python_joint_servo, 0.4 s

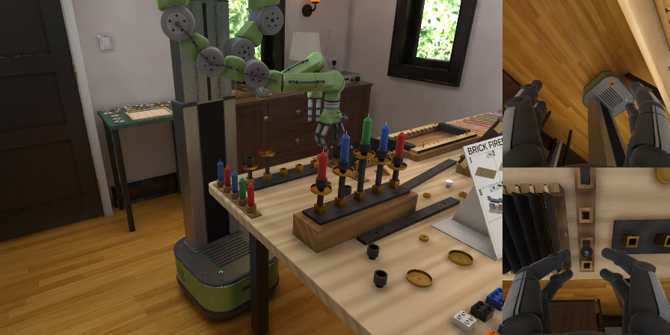R joints -58 38 24 27 146 107 -58, 380 292 90, 0 0 -100, -13 -99 0, 45, tips 18 -30 147, 18 31 147, -18 30 147, -18 -30 147. L joints 80 -48 69 89 55 -142 110, 129 465 127, 0 0 -100, 70 -71 0, 126, tips 18 74 147, 18 -74 147, -18 -74 147, -18 74 147. Torso joints 742. Base. Camera 1305 -827 599, -73 56 -40, 61 79 -2
right.servo_j([-1.021, 0.663, 0.413, 0.467, 2.547, 1.872, -1.015])
right.gripper.move(0.045)
right.move_thumb(0.018, -0.030, 0.147)
right.move_index(0.018, 0.031, 0.147)
right.move_middle(-0.018, 0.030, 0.147)
right.move_ring(-0.018, -0.030, 0.147)
left.servo_j([1.393, -0.829, 1.198, 1.546, 0.961, -2.470, 1.915])
left.gripper.move(0.126)
left.move_thumb(0.018, 0.074, 0.147)
left.move_index(0.018, -0.074, 0.147)
left.move_middle(-0.018, -0.074, 0.147)
left.move_ring(-0.018, 0.074, 0.147)
torso.move(0.742)
base.move(0.000, 0.000, 0.000)

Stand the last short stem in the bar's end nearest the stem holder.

right.servo_j([-1.020, 0.700, 0.327, 0.452, 2.590, 1.781, -0.972])
right.gripper.move(0.030)
right.move_thumb(0.018, -0.022, 0.147)
right.move_index(0.018, 0.023, 0.147)
right.move_middle(-0.018, 0.022, 0.147)
right.move_ring(-0.018, -0.021, 0.147)
